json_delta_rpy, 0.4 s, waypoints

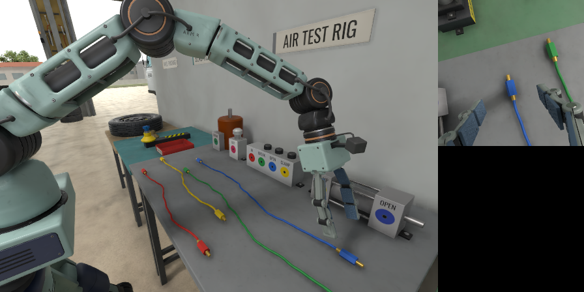R 599 -362 92, 0 -38 -92, -100 -1 1, 85. Base. Camera 186 -521 409, 51 79 -34, 83 -55 -5

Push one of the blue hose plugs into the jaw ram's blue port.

{"arm": {"position": {"x": 1.5, "y": -17.1, "z": -68.2}, "rotation": {"roll": -0.2, "pitch": -0.1, "yaw": 0.0}, "grip": 0.28}}
